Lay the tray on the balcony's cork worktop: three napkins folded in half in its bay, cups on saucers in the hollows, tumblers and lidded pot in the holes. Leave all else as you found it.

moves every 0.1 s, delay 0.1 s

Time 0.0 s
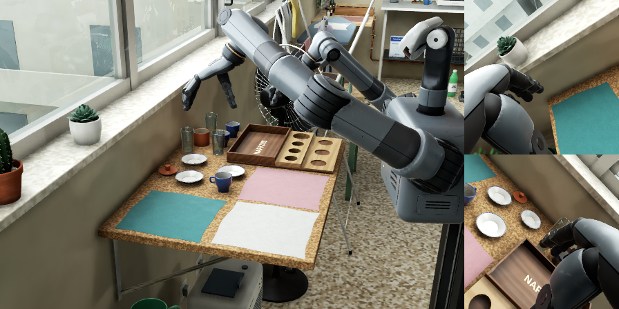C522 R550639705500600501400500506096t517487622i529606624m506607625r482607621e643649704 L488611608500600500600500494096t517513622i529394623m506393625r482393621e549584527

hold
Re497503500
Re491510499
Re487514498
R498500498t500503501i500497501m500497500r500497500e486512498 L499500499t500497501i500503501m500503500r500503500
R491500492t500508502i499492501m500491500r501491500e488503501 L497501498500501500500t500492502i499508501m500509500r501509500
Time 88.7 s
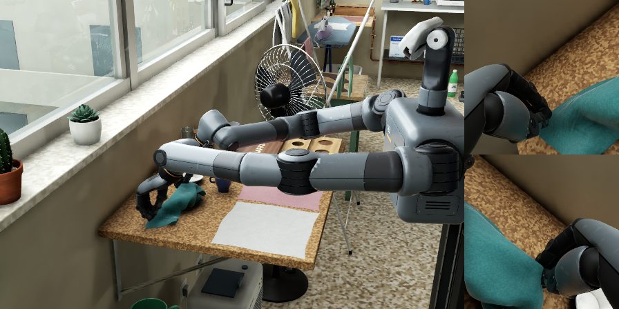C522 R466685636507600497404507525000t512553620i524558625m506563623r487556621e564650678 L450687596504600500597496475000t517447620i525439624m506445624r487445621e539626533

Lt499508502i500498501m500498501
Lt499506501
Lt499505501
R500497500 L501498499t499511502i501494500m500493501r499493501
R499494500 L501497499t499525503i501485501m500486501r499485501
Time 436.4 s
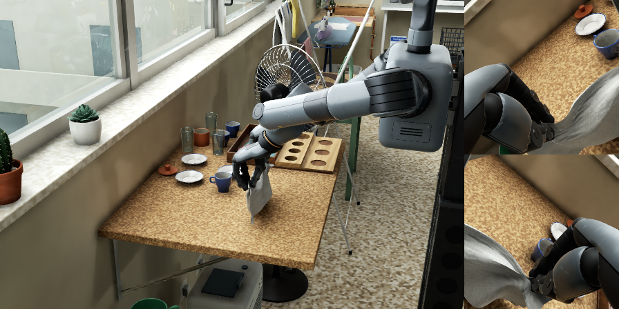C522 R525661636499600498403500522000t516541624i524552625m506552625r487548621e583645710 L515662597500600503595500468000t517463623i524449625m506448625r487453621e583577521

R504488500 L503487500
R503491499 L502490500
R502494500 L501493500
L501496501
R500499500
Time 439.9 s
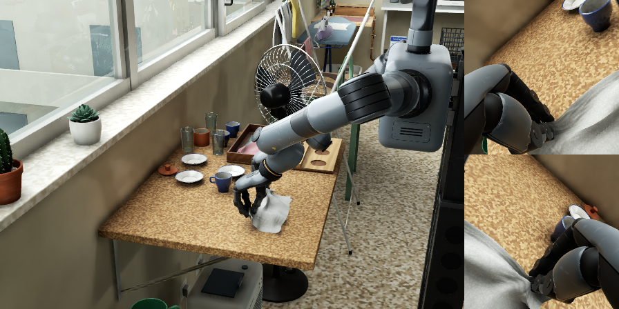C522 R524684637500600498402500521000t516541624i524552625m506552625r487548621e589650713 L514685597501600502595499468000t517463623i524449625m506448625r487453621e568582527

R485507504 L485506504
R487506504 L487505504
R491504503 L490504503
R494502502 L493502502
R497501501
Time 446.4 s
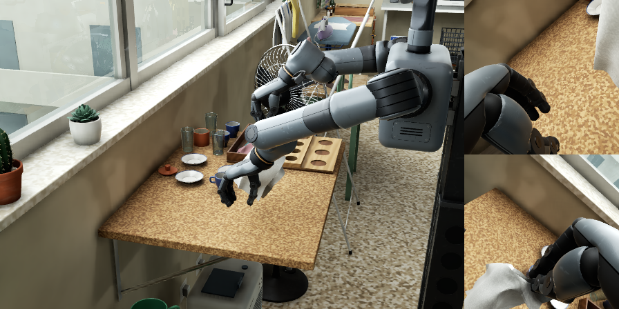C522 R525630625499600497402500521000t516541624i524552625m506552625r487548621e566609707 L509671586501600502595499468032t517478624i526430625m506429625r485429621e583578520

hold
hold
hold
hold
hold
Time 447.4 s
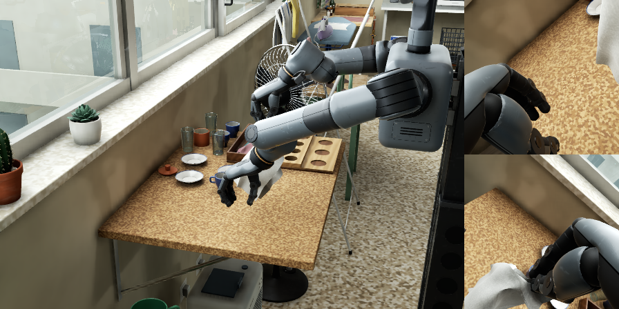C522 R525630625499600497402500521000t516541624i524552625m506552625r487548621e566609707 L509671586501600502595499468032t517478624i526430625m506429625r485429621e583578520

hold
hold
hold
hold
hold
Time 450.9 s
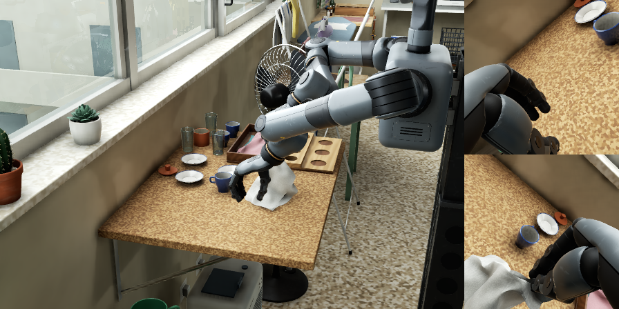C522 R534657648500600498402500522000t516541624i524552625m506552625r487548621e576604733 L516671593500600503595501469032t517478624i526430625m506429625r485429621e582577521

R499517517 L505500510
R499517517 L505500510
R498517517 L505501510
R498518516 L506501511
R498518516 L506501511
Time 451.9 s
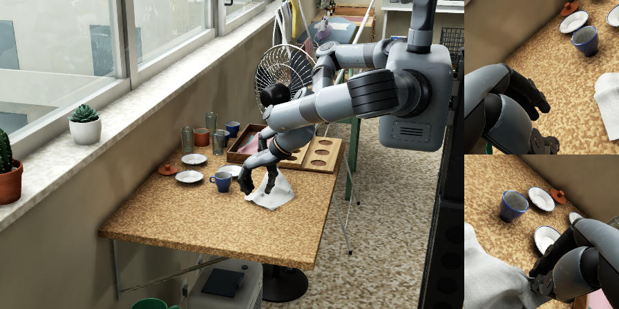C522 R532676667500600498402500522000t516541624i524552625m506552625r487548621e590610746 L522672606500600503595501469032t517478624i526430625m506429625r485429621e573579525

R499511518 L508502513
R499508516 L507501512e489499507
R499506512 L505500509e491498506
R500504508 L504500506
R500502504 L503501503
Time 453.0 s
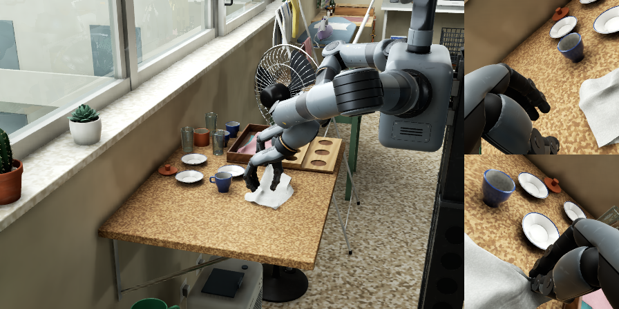C522 R531680675500600498402500522000t516541624i524552625m506552625r487548621e595611750 L525673612500600503595501469032t517478624i526430625m506429625r485429621e567579528

R500500500499500500500 L496501515t500497500i500503500m500502500
L495501519501500499500t500494499i500504499
R500500501499500501500 L494502520t501486497i499508498m500505499
L494504519t500501500i500501500m500501500
L495504518501501500500t501494498i500504499m500503499
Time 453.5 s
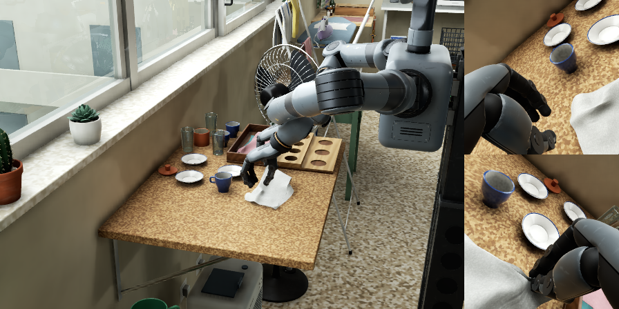C522 R531681675499600496402500522000t516541624i524552625m506552625r487548621e596611751 L522674622501600504595500469013t517465622i525438623m506433624r486432621e556581535

R501500500499500500500 L495504517t499508502i500495501m500500501
L495505517
R500500500499500500500 L494506516
L494507516t500503501
R500500500499500500500 L494508515e487505516
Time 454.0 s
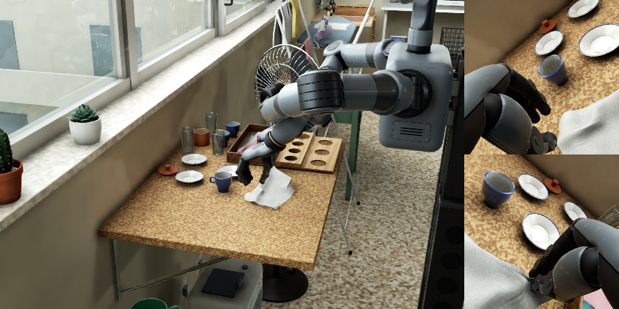C522 R531681675499600495402500522000t516541624i524552625m506552625r487548621e597611751 L519677631501600504595500468023t516473623i525433624m506433625r486432621e548584543

R500500500499500501500 L494510514501500500500e488505516
L495512514
R500500501499500500500 L496513512500500500500
L496512510
L496509507
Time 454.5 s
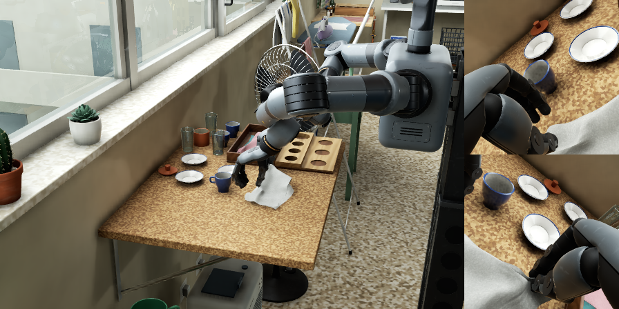C522 R531681675498600493402500522000t516541624i524552625m506552625r487548621e597611752 L516683638502600505595500468024t517474624i525433624m506433625r486432621e542588551

L498506505
L499503502
L500501500
hold
hold
hold
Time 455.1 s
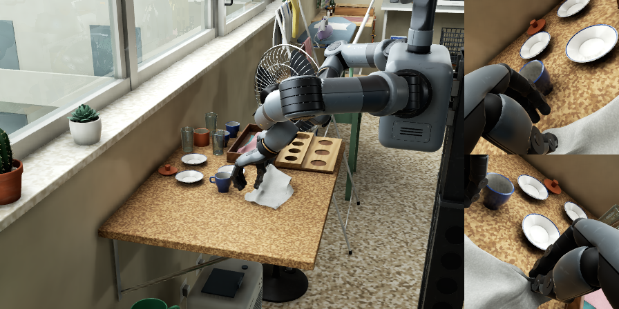C522 R531681675498600493402500522000t516541624i524552625m506552625r487548621e597611752 L516685639502600505595500468024t517474624i525433624m506433625r486432621e541589553

L500501500
L500504500
L500506500
L500507500
L500508500
L500509500
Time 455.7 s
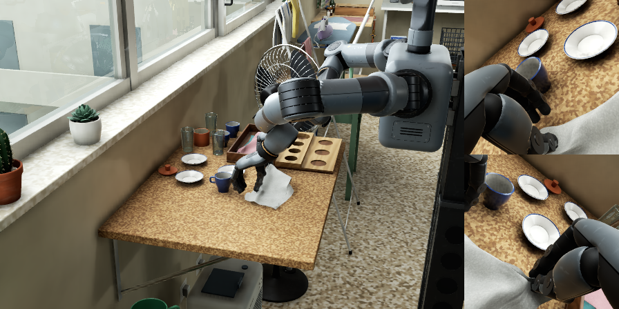C522 R531681675498600493402500522000t516541624i524552625m506552625r487548621e597611752 L516688639502600505595500468024t517474624i525433624m506433625r486432621e541591554

L500508500
L500506500
L501504500
L501503500
L500502500
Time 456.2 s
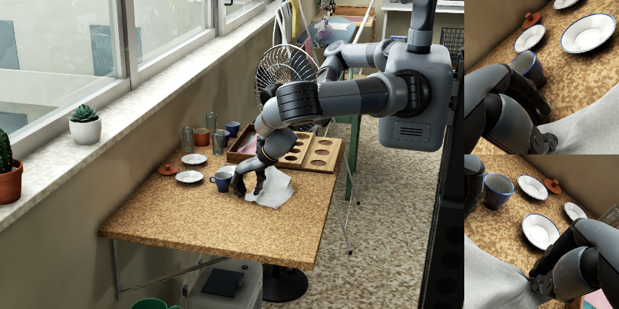C522 R531681675498600493402500522000t516541624i524552625m506552625r487548621e597611752 L516691639502600505595500468024t517474624i525433624m506433625r486432621e540593554

hold
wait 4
L500501500
hold
L500501500
L500502500
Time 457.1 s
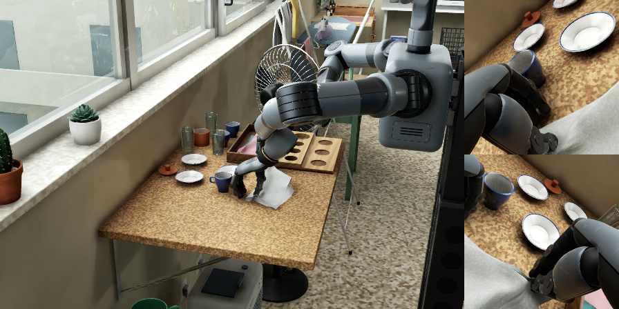C522 R531681675498600493402500522000t516541624i524552625m506552625r487548621e597611752 L516692639502600505595500468024t517474624i525433624m506433625r486432621e540594555

hold
Lt500500499
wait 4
Lm500499500
hold
Lt501499501
hold
L500501500t500498500i500502500m500503500r500504500
Lt500496500i500503500m500505500r500506500
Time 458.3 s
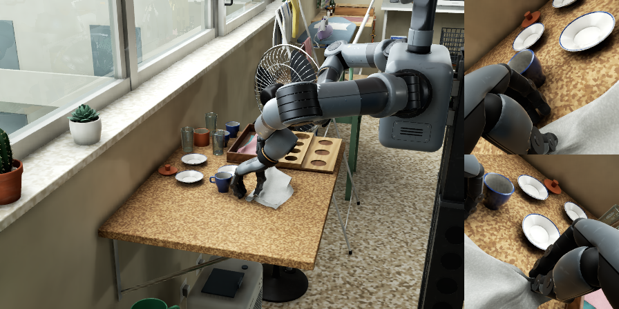C522 R531681675498600493402500522000t516541624i524552625m506552625r487548621e597611752 L516692639502600505595500468023t517473624i525433624m506433624r486433621e540594555

R500500500 Lt500495500i500503500
Lt500496500i500503500m500505500r501506500
Lt500495500i500503500m500505500r501506500
Lt500494500i500504500m500505500r501506500
L499501499i500504500m500505500r501506500
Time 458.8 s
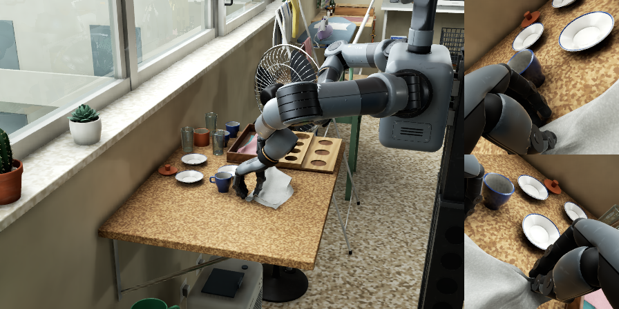C522 R531680675498600493402500522000t516541624i524552625m506552625r487548621e597611752 L516692639502600505595500468014t516470624i525438624m506441625r486443621e540594555

Lt501493499i500504500m500505500r501506500
L499501500t500493499i500504500m500505500r501506500
Li500504500m500505500r501506499
Lt500495500i500504500m500505500
L500501500t500495500i500504500m500506500
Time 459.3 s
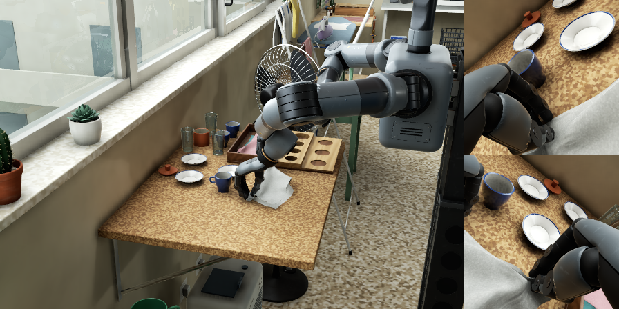C522 R531681675498600493402500522000t516541624i524552625m506552625r487548621e597611752 L516692639501600505595500468002t516463624i524444624m506447625r487451621e540594555

Lt501494499i500504500m500501499
Lt501492499i500505500m500500499r500501500
Lt500497499i500505500
Li500505499
Lt500494498i500502499m500504499
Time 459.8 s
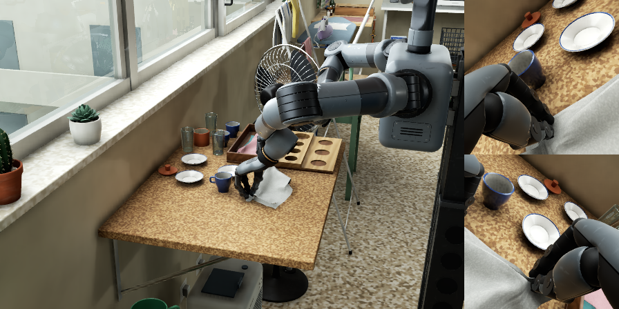C522 R531681675498600493402500522000t516541624i524552625m506552625r487548621e597611752 L516692639501600505595500468000t517462624i524449625m506446625r487452621e540594555

Lt501490497i500503498m500505498
Lt501487496i500504498
L501501500
L502501499
hold
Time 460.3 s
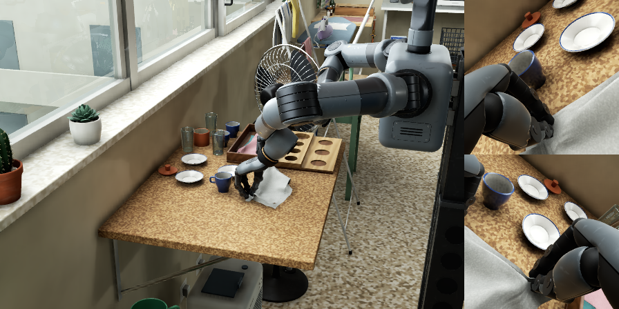C522 R531681675498600493402500522000t516541624i524552625m506552625r487548621e597611752 L516692639501600505595500468000t516460624i524449624m506446626r487452621e540594555

L502502499
L503502499
L503501499
L503501499
L503502499
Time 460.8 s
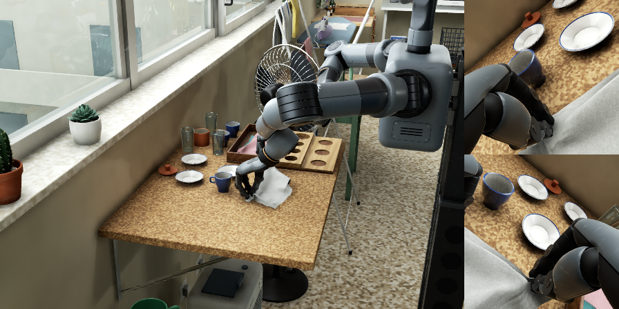C522 R531681675498600493402500522000t516541624i524552625m506552625r487548621e597611752 L516692639501600505595501468000t516459624i524450624m506445626r487452621e540594554

L503502499
L504501499
hold
L503502500
L503502500
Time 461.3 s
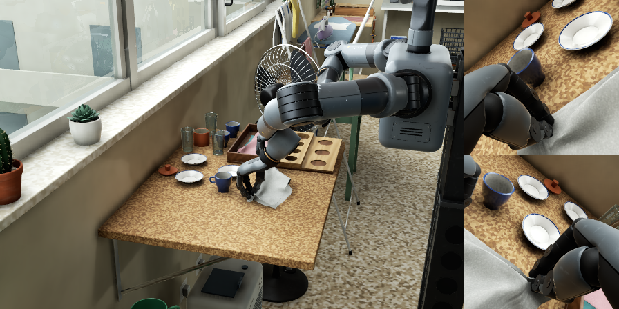C522 R531681675498600493402500522000t516541624i524552625m506552625r487548621e597611752 L517692639501600505595501468000t516459624i524449624m506445626r487452621e540594554

hold
L503501499
hold
hold
L502502500
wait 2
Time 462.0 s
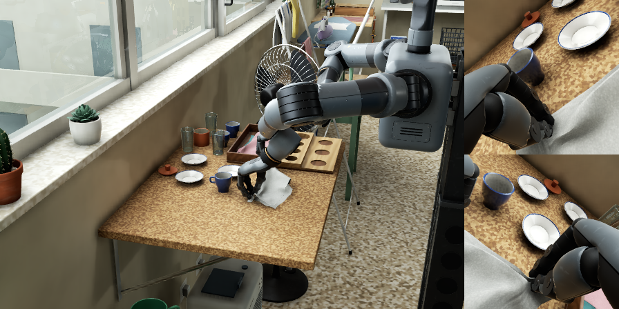C522 R531681675498600493402500522000t516541624i524552625m506552625r487548621e597611752 L518692639501600505595501468000t516459624i524450624m506445626r487452621e540594554

hold
L502499500
L502496500
L501492500
L500489500
L500492500
hold
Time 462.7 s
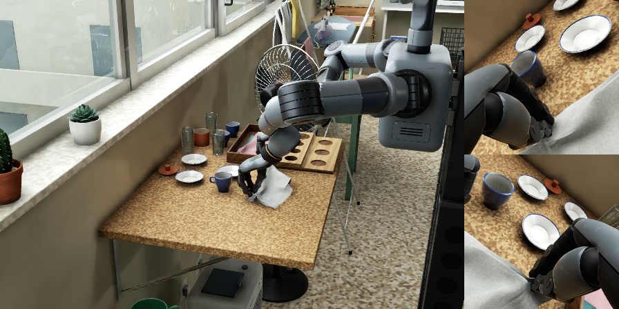C522 R531681675498600493402500521000t516541624i524552625m506552625r487548621e597611752 L518688638501600505595500468000t516458623i524449624m506445626r487452621e541592553

hold
hold
hold
R501497500 L500496499t502491497
R501493499 L500491498t502498499i500498500m500500499r499494501
R501488499 L500487496t501511500i501488501m500490499r499486501
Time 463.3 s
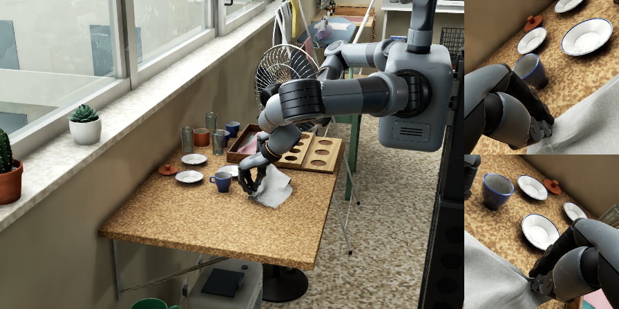C522 R531679675498600493402500522000t516541624i524552625m506552625r487548621e598611752 L518686638502600505595500468000t516458623i524449624m506445626r487452621e542590552

R502485500 L501486495t501519501i502481501m500487499r498475502
R503484500 L501486496t501519500i501484500m500488499r498482500
R502484500e501488503 L501487496t500513500i501488500m500490500r499490499
R503484499 L502489496r500496499
R503484499 L501491495i500497500
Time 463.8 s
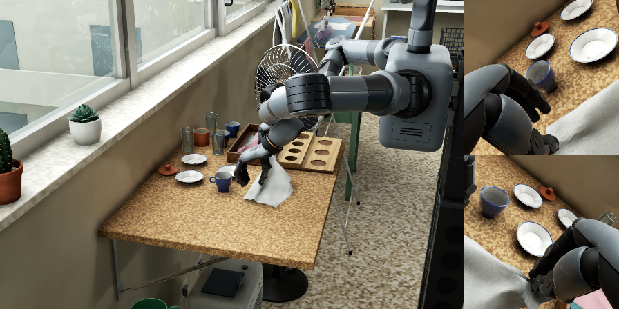C522 R532671675498600493402500521000t516541624i524552625m506552625r487548621e598606753 L519679636501600505595500468032t517478623i526429625m506429625r485429621e545586548

R503485499 L501492496r500498500
R503488500 L501494497
R503491500 L501496498
R502493500 L501498498
L501499499
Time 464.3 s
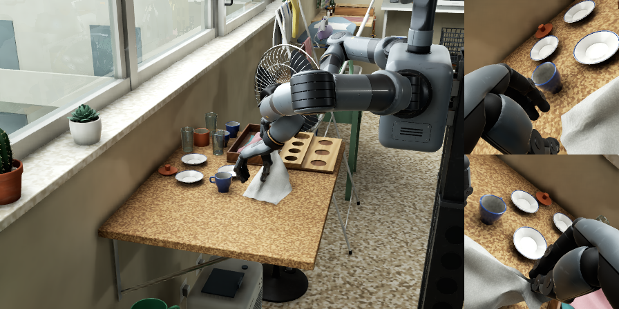C522 R534665675498600493402500521000t516541624i524552625m506552625r487548621e599603754 L519676634501600505595500468035t517479623i526428625m506428625r485427621e547584546

R500499500
hold
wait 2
L500500504t500499500i500501500m500501500r500501500
L500500508501500501500
L500501511502499503500
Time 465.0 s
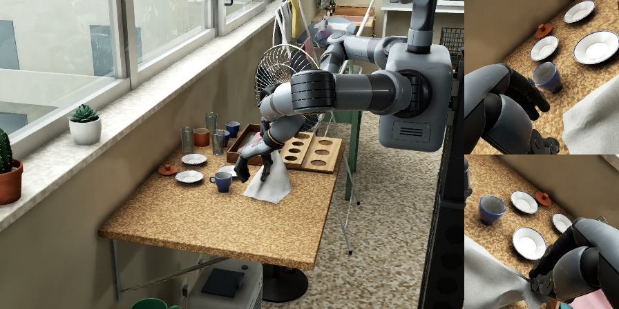C522 R534664675498600493402500521000t516541624i524552625m506552625r487548621e599603754 L519676635501600505595500468034t517479623i526428625m506429625r485428621e546585547

L501502514502499503500
L501503515502500503500
L500503514502500504500
L500504513502500504500
L500505512501500504500
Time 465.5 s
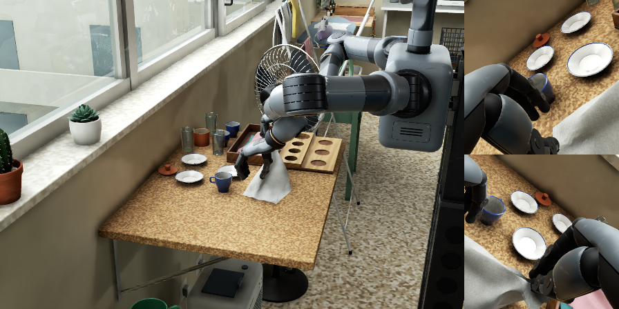C522 R534665675498600493402500521000t516541624i524552625m506552625r487548621e599603754 L519678643495599509595507469033t517478623i526429625m506429625r485428621e541589553

L500507513501500503500
L500508513501500502500
L500510511501500502500
L499512508501500502500
L500514505e496508509
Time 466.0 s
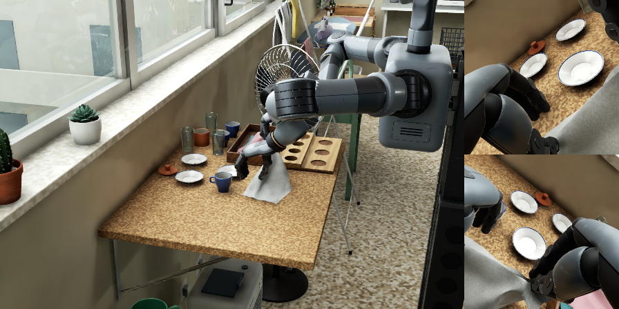C522 R534665675498600493402500521000t516541624i524552625m506552625r487548621e599603754 L519682649491599510594512469033t517478623i526429625m506429625r485428621e538594559

L501513502e497506507
L500512501
L500512500
L500510499
L500506500
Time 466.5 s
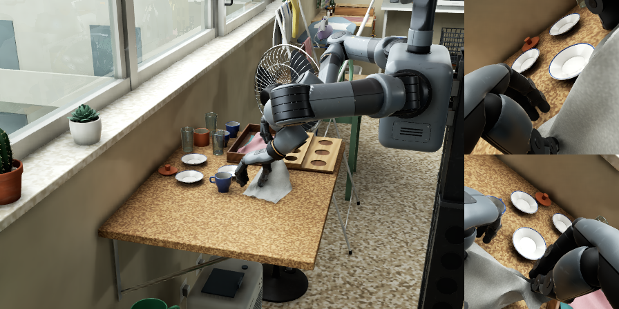C522 R534664675498600493402500521000t516541624i524552625m506552625r487548621e599603754 L519689650490599511594513469033t517478623i526429625m506429625r485428621e537597562

L501503500
L501501500
hold
Lt500499500
hold
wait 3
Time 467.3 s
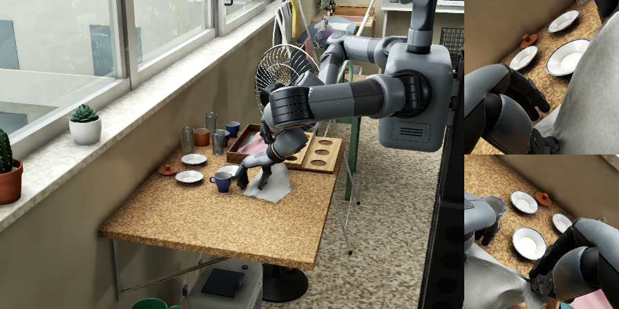C522 R534665675498600493402500521000t516541624i524552625m506552625r487548621e599603754 L519690650490599511594513469032t517477623i526429625m506429625r485428621e537598562

L500501500
hold
L500501500
L500501500
L500501500
L500501500
L500501500
hold
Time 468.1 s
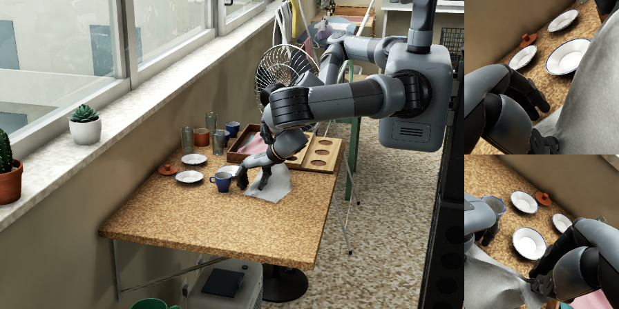C522 R534665675498600493402500521000t516541624i524552625m506552625r487548621e599603754 L519691650490599511594513469032t517477624i526429625m506429625r485428621e537598562

Lt500500501
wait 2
Lt500501500
hold
L500499500t500501499
L500497500
L500493499500501500500
L500490498499501499500
L502488498499501498500
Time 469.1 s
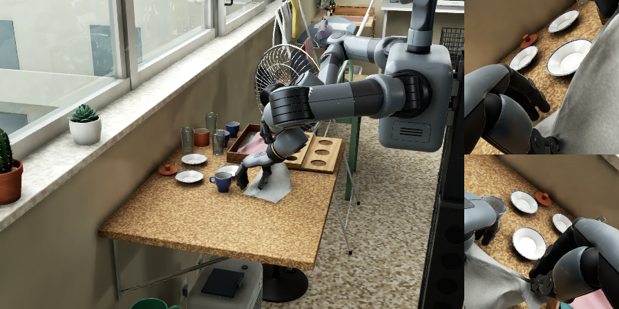C522 R534665675498600493402500521000t516541624i524552625m506552625r487548621e599603754 L519689650490599511594513468033t517478623i526429625m506429625r485428621e537596561

L503487497499501497500
L504489496498501497500
L505492496497501497500
L506497496497501496500
L506504496498500496500
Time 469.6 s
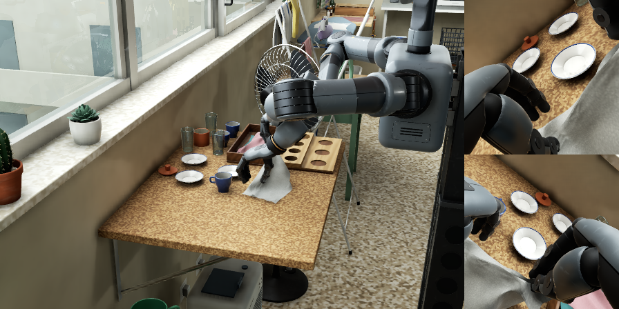C522 R534664675498600493402500521000t516541624i524552625m506552625r487548621e599603754 L521684648496600507594506467033t517478623i526429625m506429625r485428621e538592559

L504510497499500497500
L502512499
L500512500500500499500
L500511500
L500509500
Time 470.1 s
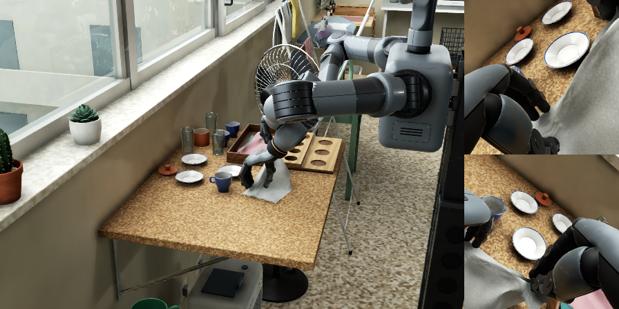C522 R534665675498600493402500521000t516541624i524552625m506552625r487548621e599603754 L522689647500600506594502466033t517478623i526429625m506429625r485428621e538595560

L500506500
L500504500
hold
hold
hold
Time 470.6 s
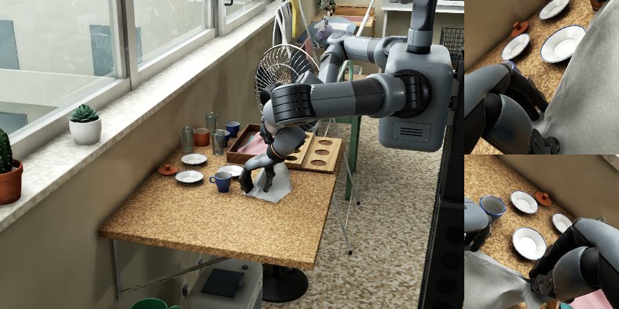C522 R534665675498600493402500521000t516541624i524552625m506552625r487548621e599603754 L522691647500600506594502466033t517478623i526429625m506429625r485428621e537596560

L500500500
L500501500
L500502500
L500503500
L500503500
Lt500499500m500499500
hold
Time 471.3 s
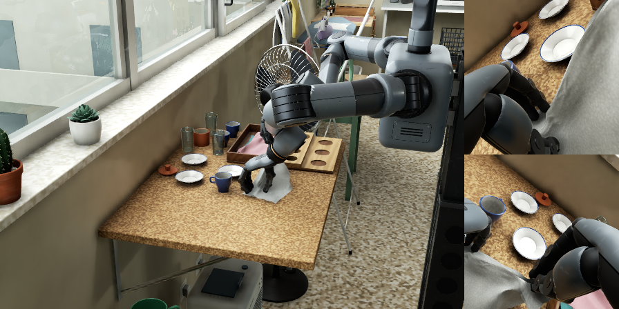C522 R534664675498600493402500521000t516541624i524552625m506552625r487548621e599603754 L522692647500600506594502466033t517478623i526429625m506429625r485428621e537596561

hold
Lt500499501
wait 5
L500503499499500500500
L500503499499500499500
L499504500
Lt500501500
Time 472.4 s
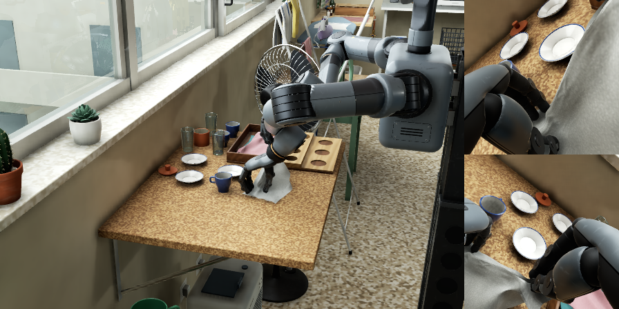C522 R534664675498600493402500521000t516541624i524552625m506552625r487548621e599603754 L522692647501600505594500466032t517477624i526429625m506429625r485428621e537596561

L500503499500500500500t500500499
hold
hold
L500503499
hold
hold
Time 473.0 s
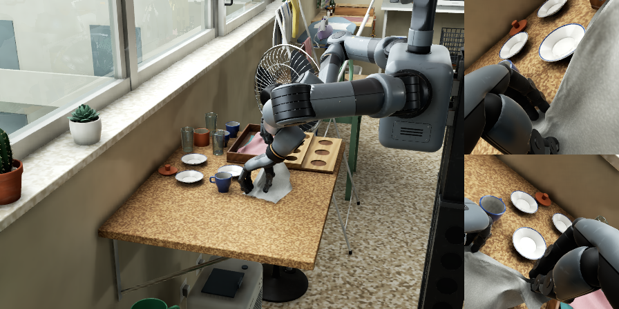C522 R534664675498600493402500521000t516541624i524552625m506552625r487548621e599603754 L522692647501600505594500466033t517478623i526429625m506429624r485428621e537596561

hold
Lt500496501i499506500m500504501r500506500
L500504499
Lm500504500
L501504499t500493500i499506500m500506500r501506500
L500504499t500493500i499506500m500506500r500506500
Lt500492499i499506500m500505500r501506500
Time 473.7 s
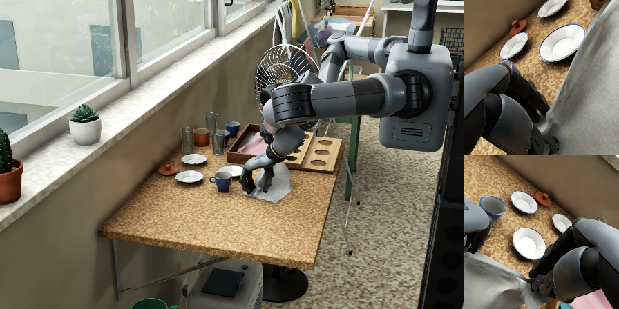C522 R534664675498600493402500521000t516541624i524552625m506552625r487548621e599603754 L523692647502600505594500466024t516475624i525436625m506434625r486436621e537596561

Lt500497499i499507500m500506500r501506500
Li499507500m500506500r501506500
L500503499i499507500r501506500
Li499508499m500501500r501506500
L502504498i499508498r501506499
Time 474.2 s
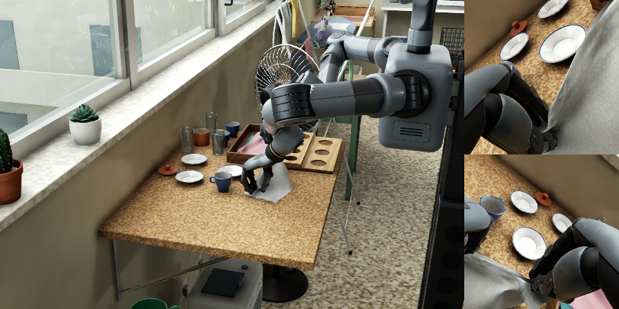C522 R534665675498600493402500521000t516541624i524552625m506552625r487548621e599603754 L522692647501600505594501466013t516472624i524445626m506440625r487445621e537596561

Lt501495499i500504498m500502499
Lt501491498i500504498m500504499
Lt501489498i500503498
L502504499t501491498r500501500
L502504499i500504499m500503500
